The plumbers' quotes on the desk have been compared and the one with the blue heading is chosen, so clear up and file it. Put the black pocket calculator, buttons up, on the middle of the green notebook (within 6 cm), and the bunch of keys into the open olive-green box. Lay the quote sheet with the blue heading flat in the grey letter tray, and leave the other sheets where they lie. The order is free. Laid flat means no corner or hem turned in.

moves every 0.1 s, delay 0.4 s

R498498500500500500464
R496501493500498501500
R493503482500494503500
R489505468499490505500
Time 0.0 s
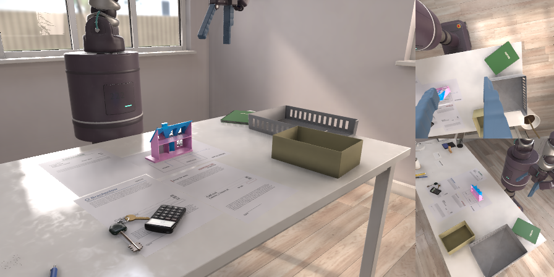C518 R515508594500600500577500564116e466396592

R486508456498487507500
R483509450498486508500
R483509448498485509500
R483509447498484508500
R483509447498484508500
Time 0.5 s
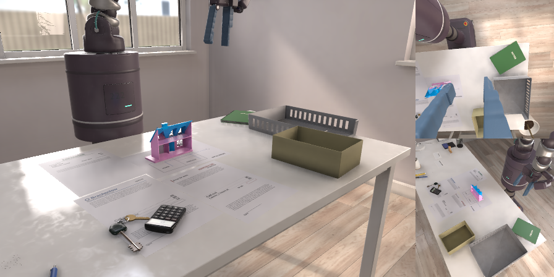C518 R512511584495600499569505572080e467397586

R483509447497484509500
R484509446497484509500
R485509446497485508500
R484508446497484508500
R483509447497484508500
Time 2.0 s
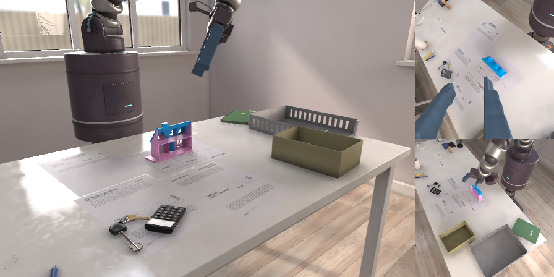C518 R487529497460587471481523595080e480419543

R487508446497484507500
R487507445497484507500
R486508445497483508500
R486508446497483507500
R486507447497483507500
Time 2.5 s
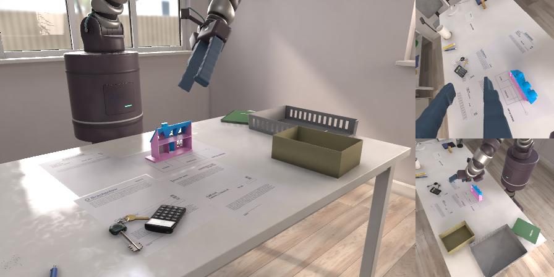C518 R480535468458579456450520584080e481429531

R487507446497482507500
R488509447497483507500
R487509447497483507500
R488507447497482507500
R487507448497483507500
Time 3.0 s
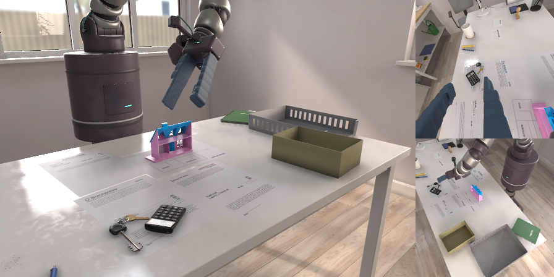C518 R472540438461572442425512565080e477439517

R488508450497484507500
R491506458498486505500
R494502468498488503500
R497500481498492502500
hold
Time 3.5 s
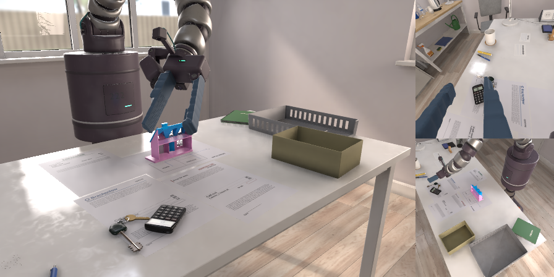C518 R465546409469565430408500540080e469451501

hold
hold
R500498500
hold
R500499501
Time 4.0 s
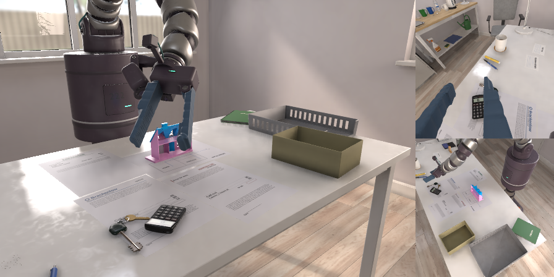C518 R463548397476562425404495527080e463456493

R500503501e500506500
R500509501e501512499
R500516501e500518500
R500520501e501523499
R500524501e501527499
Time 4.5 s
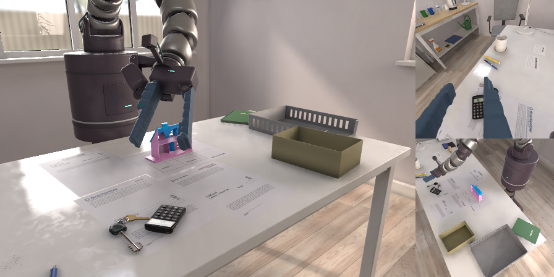C518 R462548397476562425404495527080e462456493

R500520501e502523500
R499518501e500520500
R499515502e499519500
R499517502e500521500
R500520501e502523501
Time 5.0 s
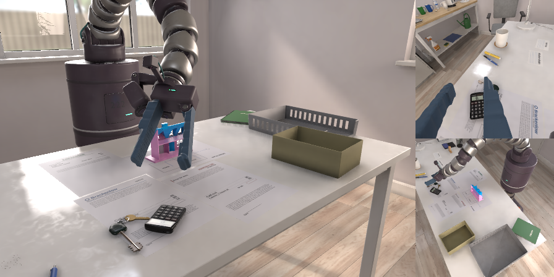C518 R462560397476562425404495527080e463466492

R499520501e500523500
R500517502e500521500
R499519501e501523500
R499520500e501524499
R499515501e499519500
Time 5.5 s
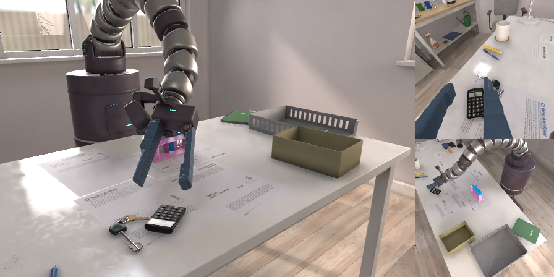C518 R463571397476562425404495526080e463477492

R500506501e500510501
Re500504500
R500498501e501502500
hold
R499502501
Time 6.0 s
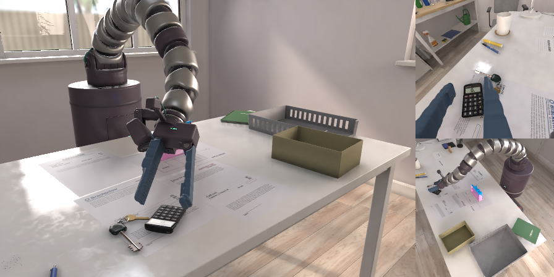C518 R462581397476562425404495527080e462488492

hold
R500503500
R500512499
R500518497
R501518497
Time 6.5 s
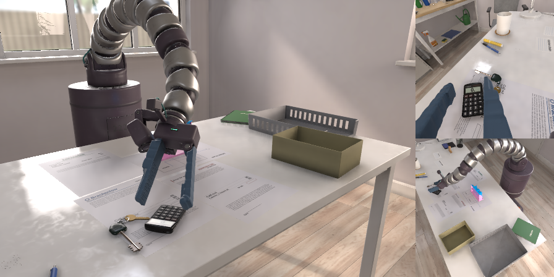C518 R463581397476562425404495527080e463489493

R501514498
R500510499
R499506500
hold
hold
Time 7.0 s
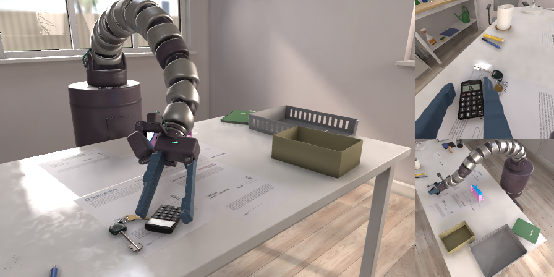C518 R463589395476562425404495527080e463495491

R499502501
R499499500
R502498500
R505499499500501499487
hold
R501500500
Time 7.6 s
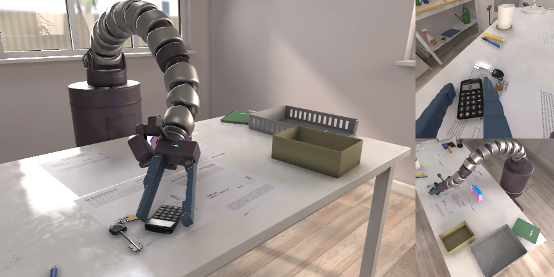C518 R463590395476561425404495527080e463498490

R500500501
hold
R500500501500499500483
hold
R500500501500500500500
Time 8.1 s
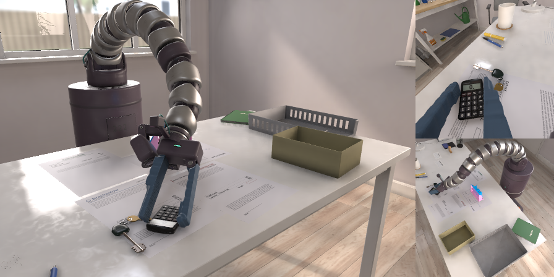C518 R464590395476562425404496528067e464498490

hold
hold
hold
hold
hold
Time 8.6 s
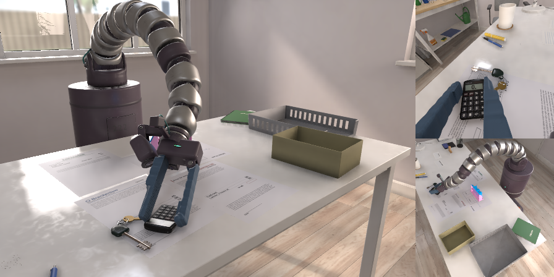C518 R465590395476561425404496527061e464498490

R500493501
R500484502
R500472502
R502464505500500500500
R510462516500497500500
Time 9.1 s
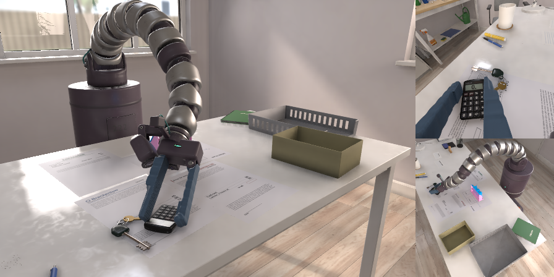C518 R465589395476562425404495527061e464498490

R519465529501495500500
R524470537501494501500
R527475540501494501500
R529476542501494500500
R528478543502493500500
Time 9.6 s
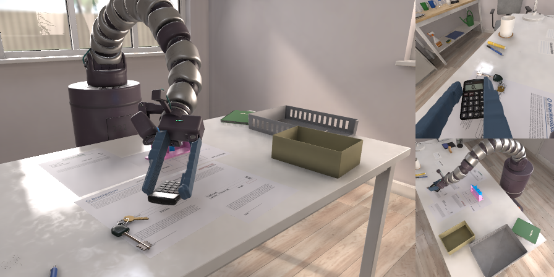C518 R468574400480561423403496523061e464485495

R529476542501493500500
R529478543502493501500e505475531
R529479543501493500500e505477531
R527481544501494500500e505479533
R527482545501493501500
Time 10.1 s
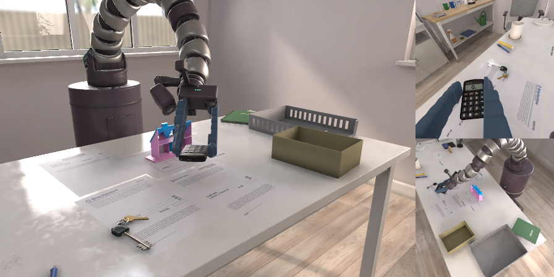C518 R482561421491560421400496508061e470470517

R527483547501493501500
R525487549501493501500
R524489549501493500500
R524491550501493500500
R523494551501493501500
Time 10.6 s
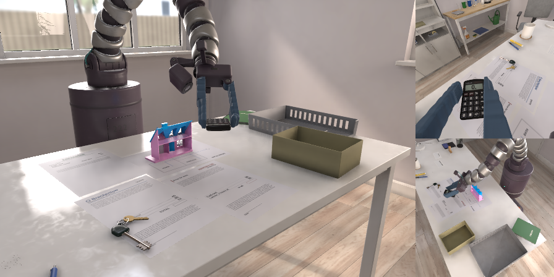C518 R497551445502561421400496494061e473459538

R521497551501493501500
R521498552502494500500
R521498552502494500500
R520499553501493500500
R519500553501493500500
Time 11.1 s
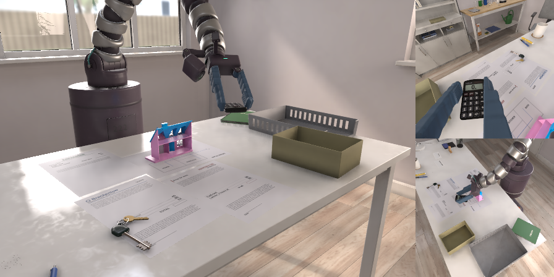C518 R509547472513560421402495480061e475454562

R519500553501493501500
R518502552501493501500
R516503553501493500500
R514504553501493500500
R513506553501493500500
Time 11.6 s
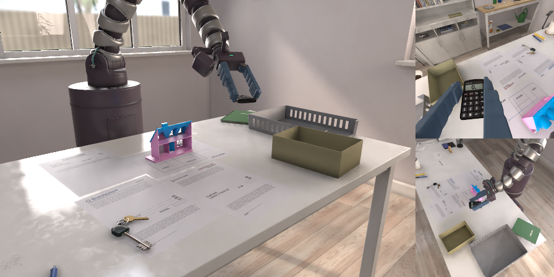C518 R520546500523560424406495467061e474453584

R512508553501493501500
R511509553501493501500
R509511553501493500500
R507513553501493500500
R506514553501493500500
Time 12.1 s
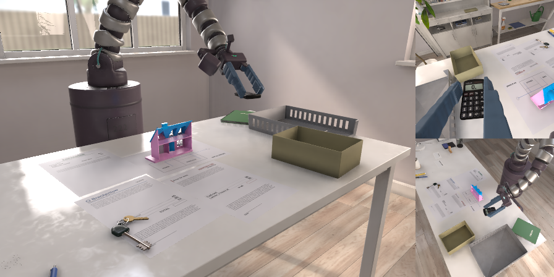C518 R529549528533561428411495455061e472454604

R505515553501493500500
R504516552501493500500
R503517551501493501500
R502517551501493501500
R503515550501492500500
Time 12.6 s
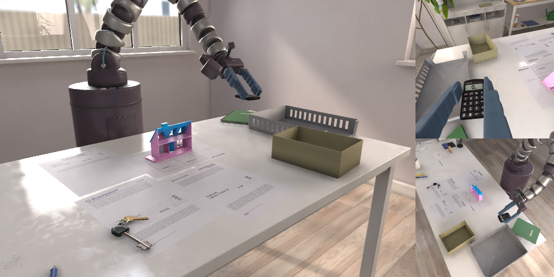C518 R533557557542561433417495444061e469460623

R503515550501492500500
R503517550501493500500
R504519550501493500500
R503521545501493500500
R501527528501495500500
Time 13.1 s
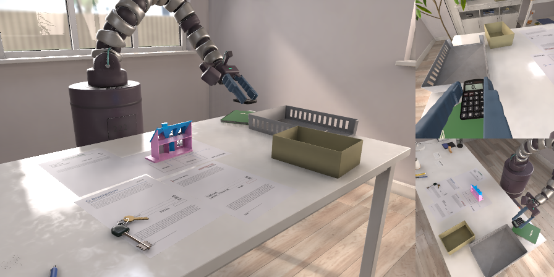C518 R535566585551561439426495433061e464468640

R500529511
R500524502
R499518499
R499508499
hold
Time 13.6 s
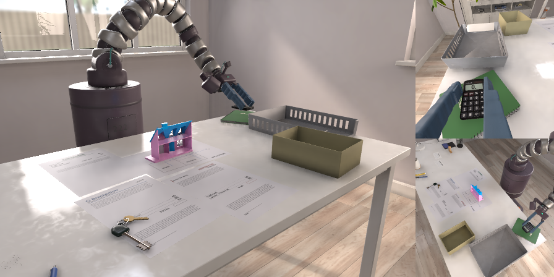C518 R537579607556561444432494427061e462479653

hold
R499499500
R499499500
R499499500
R499500500500500500515
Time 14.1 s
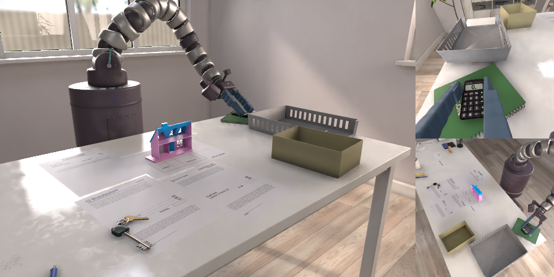C518 R537586607556561445433495426061e463486654

R499500499
hold
hold
R499487498
R498475496500500500476
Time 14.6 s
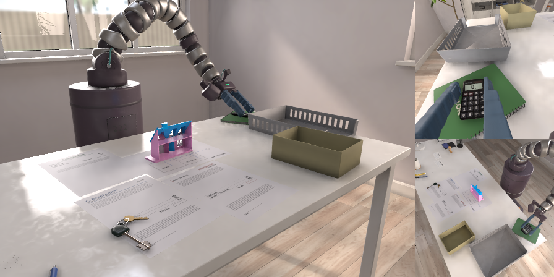C518 R537586607557561445433495426072e463487654

R495468486501500500500
R492469472502501501500
R490477458502502501500
R488488451502502501500
R487492448502503501500
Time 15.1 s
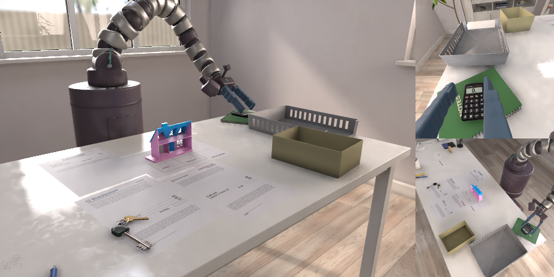C518 R536580605557562445433496426071e461482653

R487493447503503502500
R487493448503503502500
R487492449503502501500
R485493447502502502500
R485492448503503502500e502506476
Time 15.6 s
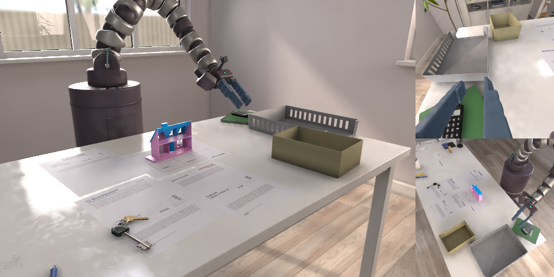C518 R530571581555565447432498427052e456474643

R485492447503503501500e508503472
R485493449503502501500e512500469
R487495459e514493471
R489497468502502501500e516483470
R489497471e518474465
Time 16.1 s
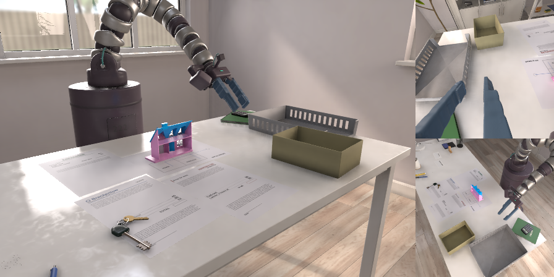C518 R524568552551569449429501430052e453479633

R489496471502501501500e517467456
R487496471501501501500e514467452
R488496471501501501500e510473453
R487498470501501501500e505482459
R484497464502501501500e503488455
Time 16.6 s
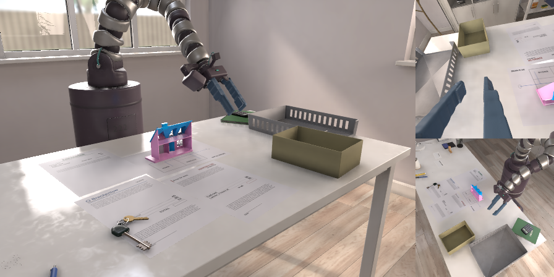C518 R518566532549572451427503431052e461474616

R479497455503501501500e500489448
R476498451503501501500e497490442
R475499451502501500500e493491442
R475498452502501500500e489492443
R475498453502502500500e485492443
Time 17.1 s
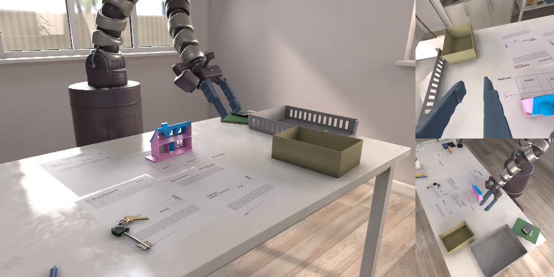C518 R511565514546575453426504433052e466461590

R475499452502502500500e482493442
R476499453502501500500
R475500453503501500500
R476500454502502500500
R474502455502502501500e462498443
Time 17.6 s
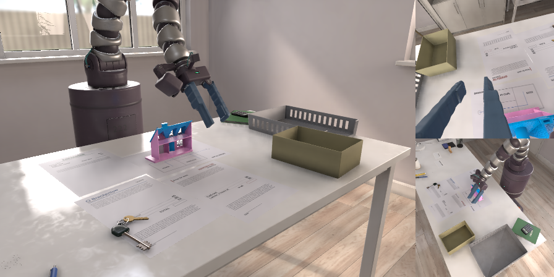C518 R499565489544578456424506435052e460454556

R475501456502501500500e456501444
R478501464502502500500e465504459
R487501479e478506476
R493499485e482505484
R492498484499501501500e493504489
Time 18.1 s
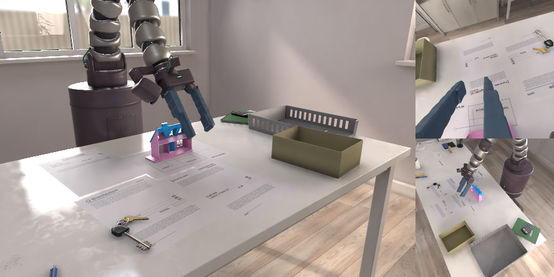C518 R485566460541582460422509438052e442450522

R492498484500501501500e506501495
R490499481e510502495
R484501472501502500500e504507487
R478504464502502500500e501512481
R474506459502501500500e492516475
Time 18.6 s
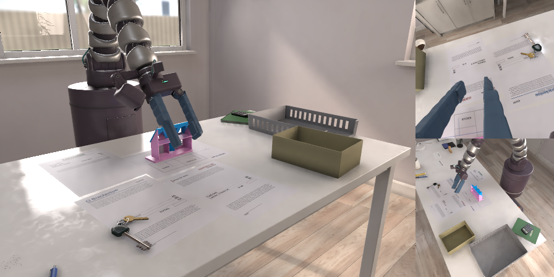C518 R478568448541583461421510439052e426453505

R472505455502502500500e484519469
R471506454501502499500e477522467
R471507454501502499500
R471507455501502498500
R472507454501502498500
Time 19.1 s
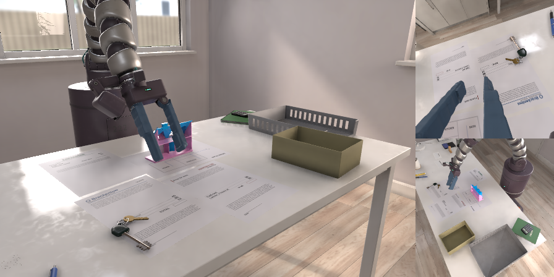C518 R466572431536586465419510442052e431458498

R472507455501501497500
R474506456500501497500
R478505463500502498500
R484504473
R491501484498501498500
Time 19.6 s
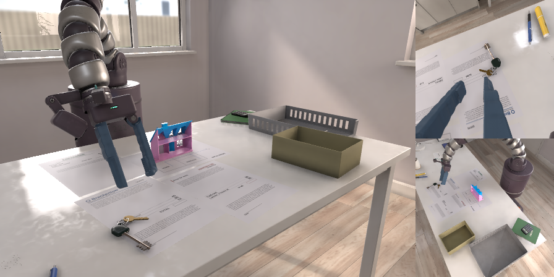C518 R450578407532590470417511446052e416471481

R497498494
hold
hold
R499498500
hold
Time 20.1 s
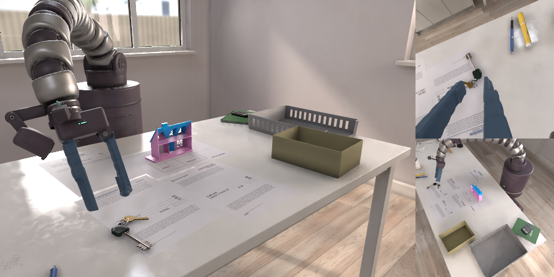C518 R441582393532590471416513448052e403484467

hold
R500496502
hold
hold
hold
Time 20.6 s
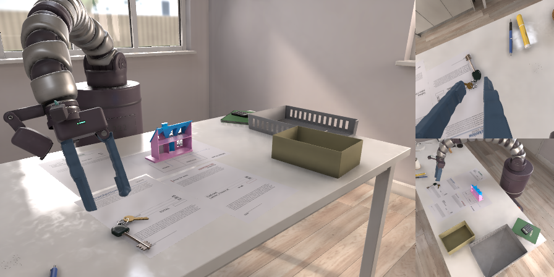C518 R440582392532590470416513448052e402484467

R505503496
R511509490
R515514486
R514515486
R510513491499500499500
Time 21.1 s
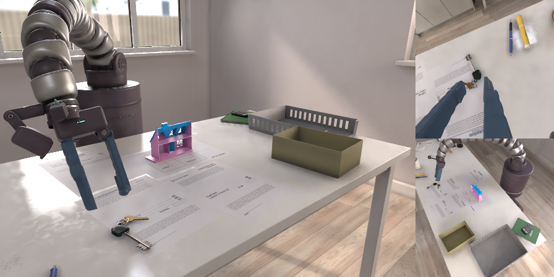C518 R441581392532590470416513448052e402484468

R504509496
R500507500
R500507502
hold
hold
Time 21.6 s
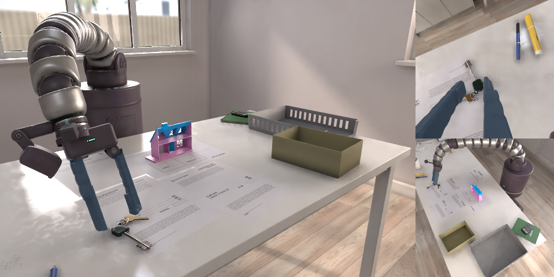C518 R447589386532590471416514448052e405497462

hold
R500501501
R500502501
hold
hold
hold
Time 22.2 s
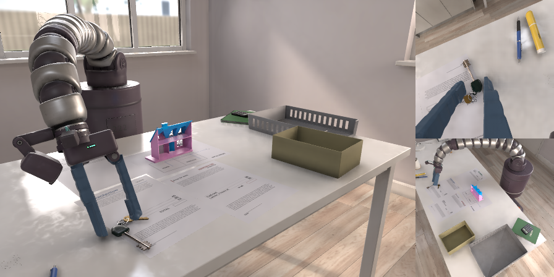C518 R447591385533590470416513448052e405499462

Re505499498
hold
Re507498499
R500502501
Re509499498
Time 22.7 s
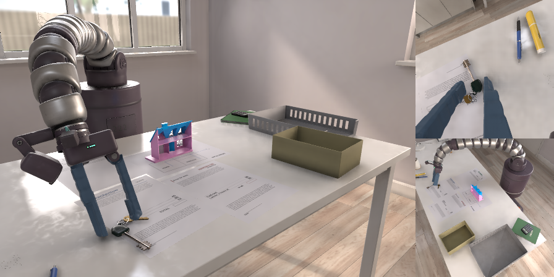C518 R447591385533590470416514448052e405500462

hold
Re508501500
R499502501
Re508503502
R500502501
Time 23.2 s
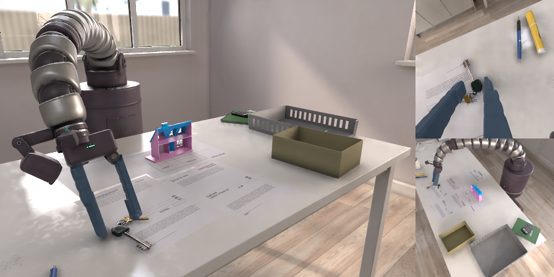C518 R447591386533590471416514448052e408497462

R501502501e508506501
Re509508502
R500502501
Re508509502
hold
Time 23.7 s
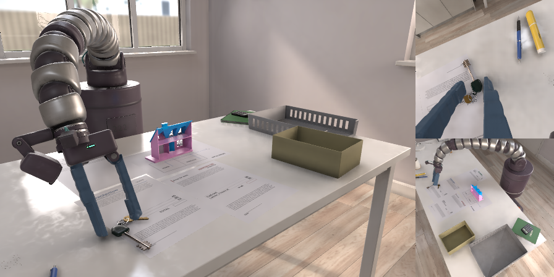C518 R447591386533590471416514448052e411496462

Re510513504
R500502500e511516503
Re509517504
R501502500e509517504
Re508518504
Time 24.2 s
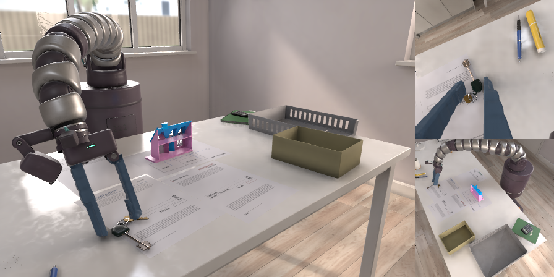C518 R447591386533590471416514448052e414498463

hold
R502501501
R504498501e506515503
R508495501
R513495501
